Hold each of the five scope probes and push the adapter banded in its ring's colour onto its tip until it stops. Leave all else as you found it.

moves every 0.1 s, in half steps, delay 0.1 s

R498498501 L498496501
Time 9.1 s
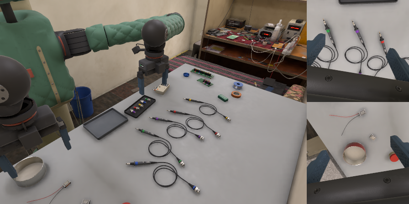C537 R436595319500600500575500566110e316556282 L503601409500600500575500566110e529565531

R499498503500496500500 L498500505501498502500
R502498506500492500500 L496504512501494504500
R512496517501474502500 L493516534506484511500
R526496531503452503460 L491530565513470523500
R542498546504428505460 L491550593518458532500
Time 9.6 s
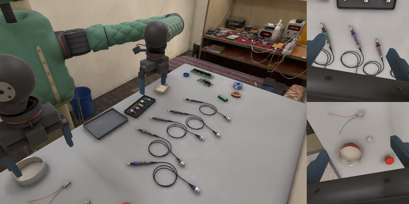C537 R439595321499600500566501575110e319556282 L502603414494600503569502572110e528567534

R555498557506410506460e591508512 L490562608524450536460
R559498564509400507460 L490570601525454534460
R560496566511398507460 L490570578522464526460
R558498562512398504476e602518523 L491564546514478516460
R559498564514396503500e596488531 L495556521509488507460
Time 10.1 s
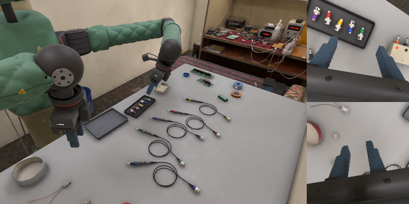C537 R454595336491600504488495599025e340559285 L501621437464592513537501593070e521577554

R559498564516396503500e593486534 L496540508503496501460
R560498568518396502500e593478541 L497522503500500500479
R560504566520398501500e593496541 L498508501
R560510566522398501500e592500543
R560532566523396500500e593512545 L497496499
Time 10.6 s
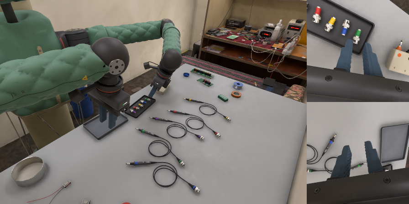C537 R470596353483598507414481547026e363554294 L501629439462591514534500594019e520580557

R559546564525400498500e592538543
R560562566526398497500e597572544
R562572565529398498500e596586548
R560574566531398497500e591554557
R559572564530402495500e580540558
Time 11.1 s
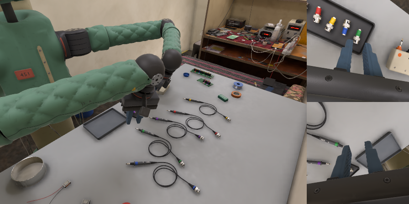C537 R487611370474596511413482455026e386565305 L501629439462591514534500594019e520579557

R551566558528412494500e576552558 L496496501
R541566549526428495500e565566551
R528554530518452496500 Le504500492
R514534514509474497500
R505516507504488499500
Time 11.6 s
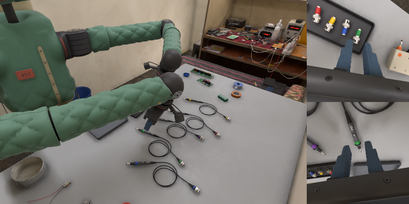C537 R499628382468594513458499409026e402577317 L501629439462591514534500594019e520580557

R499506503
hold
hold
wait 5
R496496499 L496494499
R494494500
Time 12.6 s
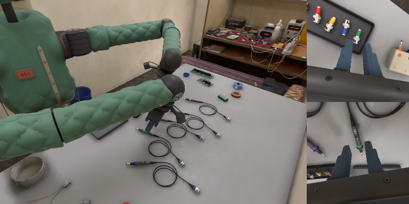C537 R499630383468594513461500408026e403579318 L501629439462591514534500594019e520579557

R494494500 L495494498
hold
hold
hold
R498504501 L497498499500506500500
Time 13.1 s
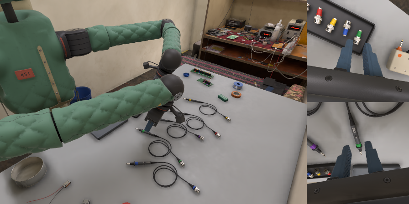C537 R499630383468594513461500408026e403579318 L500629439462591514534500594019e520579557

R498514501501502497500 L497500499500514500500
R500530500 L493510498500524500500
R500538500 L489522500500528500500
R499532503 L486532503500520500500
R498516501 L484534508500510500500
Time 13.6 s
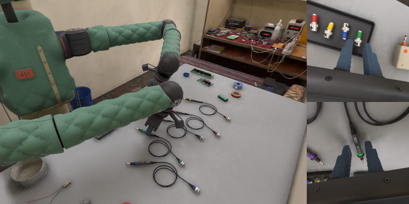C537 R499637383469594514460501408026e403583318 L499632438464591520550500587019e522579553

L488522507
R496498499500500500475 L491510503499500498481
hold
R498498501
hold
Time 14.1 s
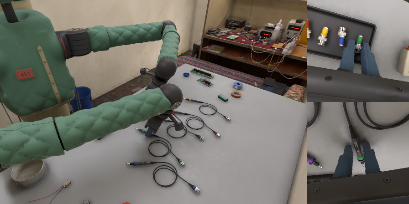C537 R499638383469594514460501408010e403584317 L497637439465591521552500586013e522581554

hold
L498498501
L498496501
R497492499499500498500 L498490501
R497486499 L498480501
R496476499499500496500 L497466499500502500500
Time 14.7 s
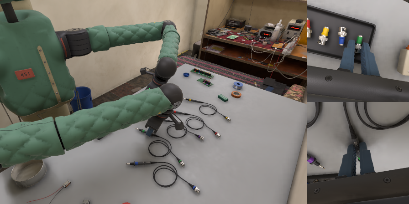C537 R499638383470594514460501408009e403584318 L497636439465591521552500586013e521581554

R496470501499500496500 L494456496498508501500e505486490
R498474501499500496500 L491464486491524499500
R498486501e510490509 L487478475480542497500
R498494501e509496507 L480492463471564496500e514496467
Re509504507 L475494454466584493500e517494460
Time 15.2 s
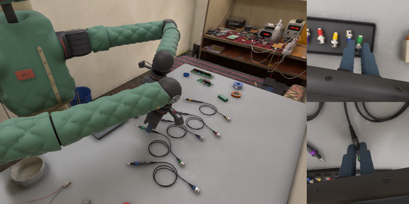C537 R499633383472595513460500408009e402581317 L496629436471594518569508572013e523578551

L473494448467596491500e520490450
L470498445468602488500e520494450
L471496444471602485500
L471496444477604483500
L472498446482602481500
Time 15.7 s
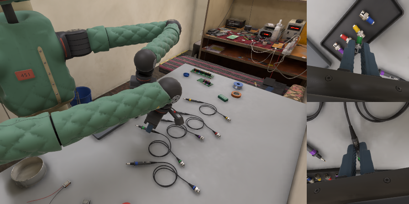C537 R499633383472595513460501408009e402581317 L489629422493599507599508488013e527576539

L472498446488602479500e519496434
L472496446493602475500e518488432
L471496444496604472500e516492426
L470498445502606470500e515496424
L472496446506602468500e511490426
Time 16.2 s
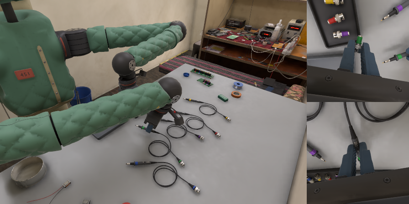C537 R499633383472595513460501408009e402580317 L482629407516599495547488413013e532574521

L472500446511598466500e509484420
L475502449514590467500
L484508457513572472500
L495512468512552479500
L501514480506528487500
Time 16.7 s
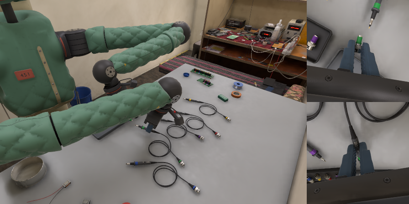C537 R499633383472595513460501408009e402580317 L477631394535592485468497405013e534570502

L505508490502512495500
L503502497
hold
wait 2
L497498499
hold
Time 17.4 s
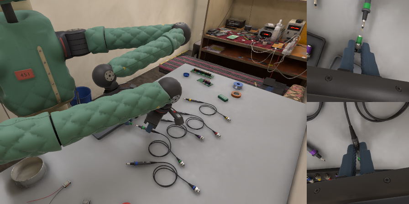C537 R499633383472595513460501408009e402580317 L478633392537591484460500408013e534570499

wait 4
R498496501 L497496503
hold
hold
hold
L497498499
L499496498
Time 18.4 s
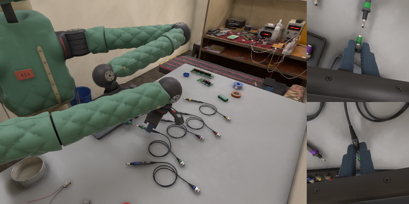C537 R499633383472595513460501408009e402580317 L478633392537591484460500408013e534570499

L502496495
L508496493
L516498492
L522496490499500498500
L524496489
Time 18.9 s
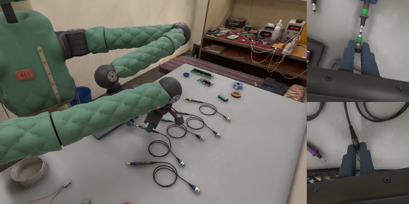C537 R499633383472595513460501408009e402580317 L481633391537591484460500408013e534571499

L524496489
L518496491
L514496493
hold
R491498505
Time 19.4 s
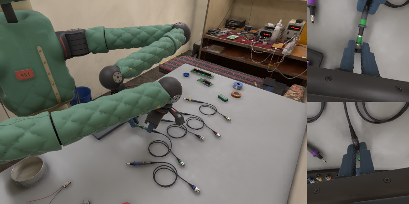C537 R500633382473595513460501409009e402580317 L485633389537592484460500408013e534571501

L502496499e501500502
L496496501e499498498
L494496500
L492498501
hold
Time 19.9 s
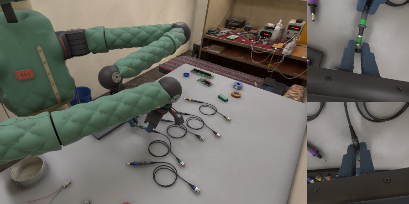C537 R499633383472595513460500408009e402580317 L484633389538591484460500408013e534570501

hold
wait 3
L497496499500500500510
L497496499500500500506
hold
hold
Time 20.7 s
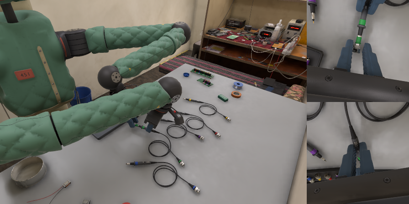C537 R499633383472595513460501408009e402580317 L484633389538591484460500408019e534570500

R497500499 L496494501
R498504501 L496488501
R498512501 L498478501
R498518501 L498470501
R497518499500500500516 L498470501
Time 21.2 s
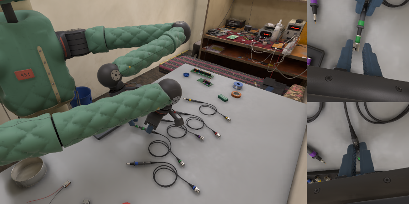C537 R499635383472595513460501408009e402581317 L484630389538591484460500408019e534569501

R497512499 L496480501
L502490510500500500506
L510496528
R497490503 L524496555
R497476503 L537496585
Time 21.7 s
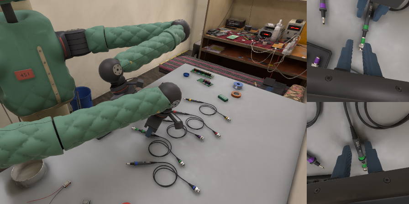C537 R499638383471595513460501408025e403583317 L486627394538591484460500408019e534568505

R496462499 L547496606e475522649
R489454493 L550498614501500502500e463524662
R470460481500500500495 L547496596503498508500e460524642
R447474464e462490465 L547498566504496518500
R423490445e438496446 L540498524508492529500e483512547
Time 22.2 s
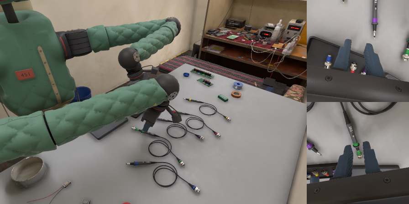C537 R495629381472595513460500408020e400579315 L499627419534593484461499408025e526573541

R403496431e414502433 L534496483512490540500
R396502431500500500500e409514435 L533500461515488548500
R402496435e414504444 L533494450514486550500
R420498454498500501500 L529500451516484550500
R449494476497502499500 L529496449518486549500
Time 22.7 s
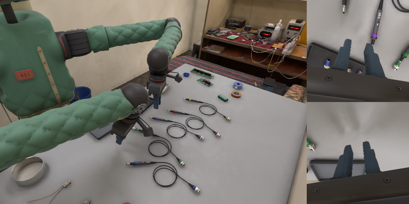C537 R471629364472595513460501408020e377579298 L508627413496600497472496404025e526574541

R476496511493506492500 L524504453516488543500e522498426
R497498552486510484500 L517512464512492532500
R511496590479514476500 L510512480509496518500
R517496619471518468500 L503508490
R522494630471522461500e576460551 L499504496501498502500
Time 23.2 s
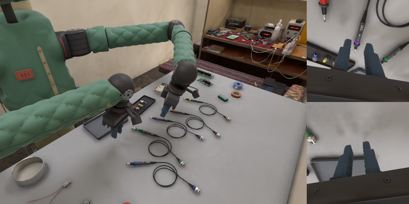C537 R469629375486599502452495412020e374576297 L514630404467594507480500402025e531574527

R524496638472522459500 L496500501
R524496632475520460500 L499498503
R521498629477520459500 L498496501
R518498610480518463500
R513498583487512471500
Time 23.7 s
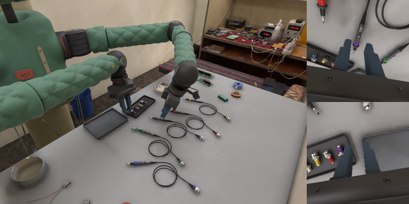C537 R475629410520595478434496425020e396564314 L514630404466594507481500402025e531575526

R506496553493508481500 L497496499
R502498523
R498498507499502498500
hold
hold
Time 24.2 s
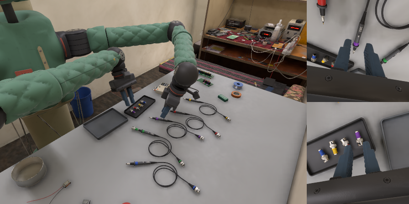C537 R477629419529591472430500429020e406561323 L514630404466594507481500402025e531575526

hold
hold
hold
L497496499
hold
R497498499
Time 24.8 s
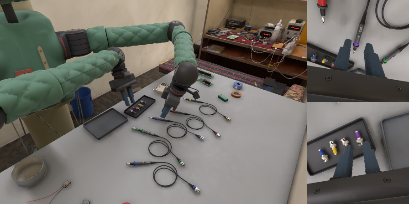C537 R477629419529591472430500429020e406561323 L514630404466594507481500402025e531575526

L497496499
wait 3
R496498499499494498500 L496504501
R495500498499486498500 L496514501
R497510492500484500500 L496528501
R501520491500486500500 L498536501
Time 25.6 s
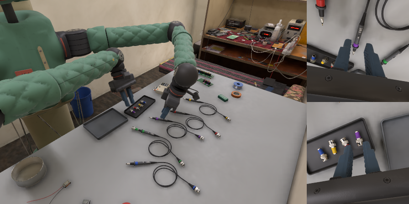C537 R477630419531591473433500425020e405561322 L514632404466594507481500402025e531575526

R507530491 L498528501
R510530492 L498514501
R506522494 L498502501
R501508497500500500481 L498498501499500498475
hold
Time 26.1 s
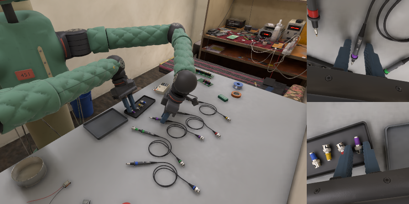C537 R479637417532591475438500421020e404565321 L514638404466594507481500402025e531578526

R498498501
hold
R498496501
R498490501 L497492499
R497480499 L497486499
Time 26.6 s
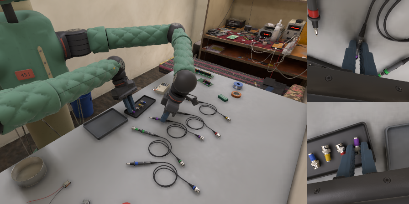C537 R479637417532591475438500421013e404566321 L514638404467594507481500402008e531578526

R497466499500496500500 L496476501499500496500
R503458497500492500500 L496470501
R514466486500476500500 L498474501499500496500
R527482475500460500500 L498486501e501490491
R541498466500448500500 L497494499e502496493
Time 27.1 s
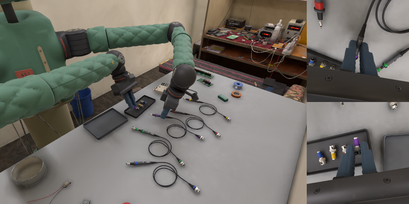C537 R481630415535591478448499414013e402562319 L514633404469595506481499402008e531576526

R545510467501446497500
R539514473501460497500
R528512484499476498500
R515504495499490498500
R504500501 L499496503
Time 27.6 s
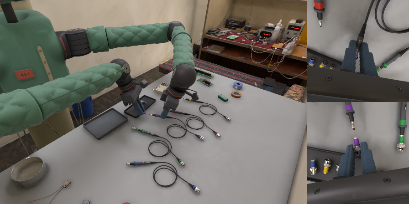C537 R491633408540591492480500402013e395566312 L514633403469595506481500402008e531575526

hold
hold
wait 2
L496496499
R498496501
L498496501
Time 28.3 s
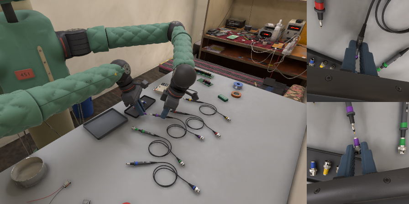C537 R492633408541591492481500402013e395567312 L514633404469595506481500402008e531575526

hold
hold
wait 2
R499498503 L496498501
hold
hold
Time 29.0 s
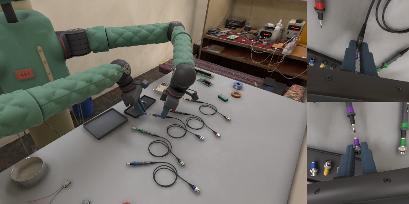C537 R492633408541591492481500402013e395567312 L514633404469595506481500402008e531575527

L498496501
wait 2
R499496498
R504496499
R511496496
R518498496
R523498494
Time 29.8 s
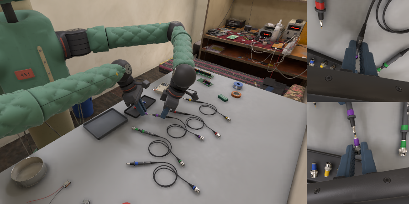C537 R493633408541591492481500402013e396567312 L514633404469595506481500402008e531575527

R524496496
R521496494
R516496496
hold
hold
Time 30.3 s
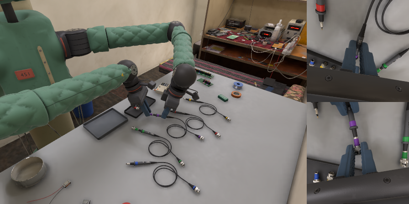C537 R498633407540591492481500402013e397567314 L515633404470595505481499402008e531575527

R499496498
R496496499
R492496501
R490496502
hold
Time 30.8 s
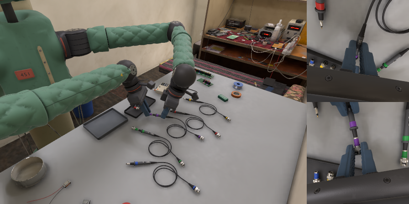C537 R498633407540591492481500402013e397567314 L514633404469595505481499402008e531575527

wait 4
R496498499500500500510
hold
hold
R496496501
R496492501 L498498501
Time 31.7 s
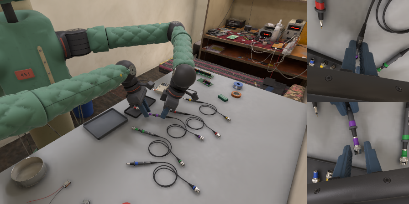C537 R497633407541591492481500402023e397567313 L514633404469595506481500402008e531575527

R498486501 L497504499
R496478501 L497512499
R495470504 L498520501
R490470520500506500500 L498518501500500500516
R482480545500512500500e530486532 L496510501
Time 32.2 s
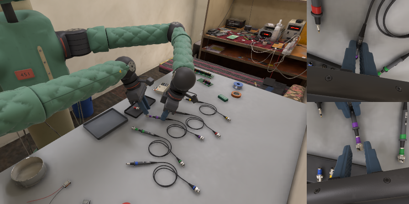C537 R497628408541591492481500402023e397565313 L514637404469595506481500402008e531576526

R473492573500518500500e547488547 L498502501
R465498598500524500500 L498498501
R461502605500526500496 L498488501
R464506594500524500500 L497476499
R473506567500518500500 L496464495
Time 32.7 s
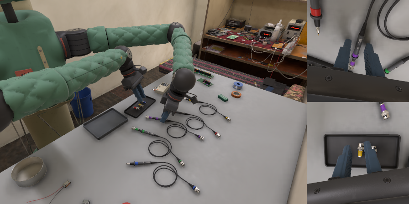C537 R489628429538591484462500407019e408561326 L514637404469595506481499402024e531577527

R484504538500510500500 L493454488502498499500e504486482
R493500515500504500500 L487458471502496499500e507484466
R495498504 L477474442500492500500e511486441
L468490412500488500500
L461496386500484500500
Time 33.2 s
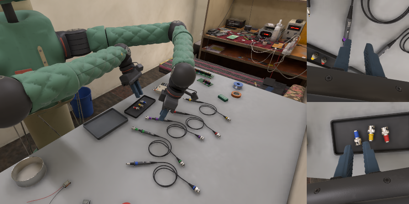C537 R487629436537591482456500410019e414561333 L511629395469595505485500401024e532573520

L457498375501482502500e512500381
L453498370499480503500e506494375
L455498374498480501500e500498377
L455500376498482501500e495502381
R499496503 L461502393499484503500e492506395
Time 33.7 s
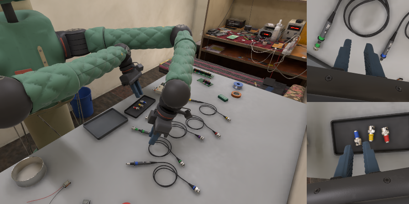C537 R487629436537591482456500410019e415561334 L500629362467594500501500400024e534571490

L472504421499488503500
L483502453498492501500
L492500477
hold
hold
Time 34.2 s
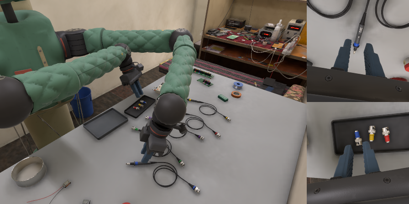C537 R487629437537591482456500410019e415561334 L495630347466594497509500400024e533571473

hold
L496496499
R496498499
hold
hold
R498496501
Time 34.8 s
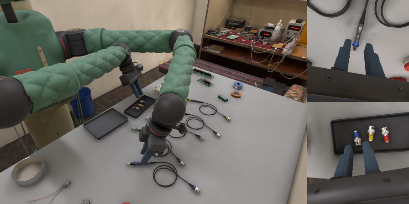C537 R487629436537591482456500410019e415561334 L495630347466594497509500400024e533571473

hold
R500500500 L498502501
R502508499 L498508501502498499500
R508520497501498502500 L498520501
R512534493 L498534501500498500500
R512534493 L499534503e501518496
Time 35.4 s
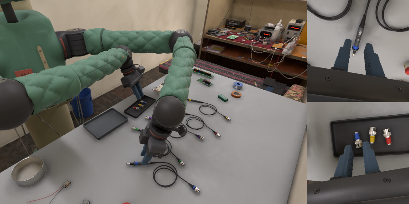C537 R488632436536591482457500410019e415563334 L495634347466594497510500401024e533572473

R507522495 L497522503e500512494
R501508497499500498481 L496506499500500500476
L496500499
hold
hold
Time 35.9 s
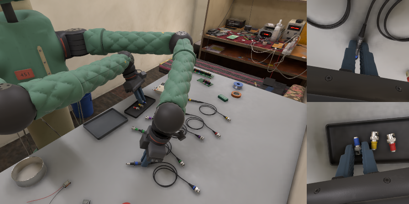C537 R490637435537591482457500410013e416566334 L495638347466594497510500401009e533574473

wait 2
R498492501 L498494501
R498486501 L498490501499500498500
R497472499 L498482501501500496500
R496458495 L496472501501500496500
R493458481500496500500 L496472499501500496500
